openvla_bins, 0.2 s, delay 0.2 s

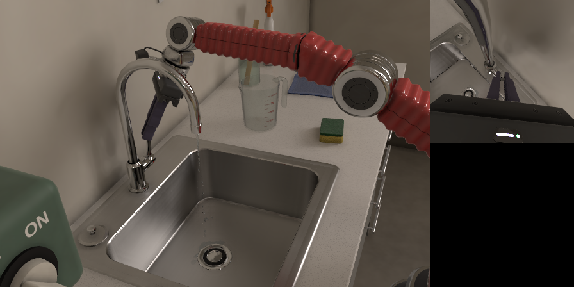R -171 -26 1096, -40 82 42, -23 -53 82, 11. Camera 1581, -7 -85 -52

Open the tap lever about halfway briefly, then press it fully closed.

133 130 127 135 120 139 0
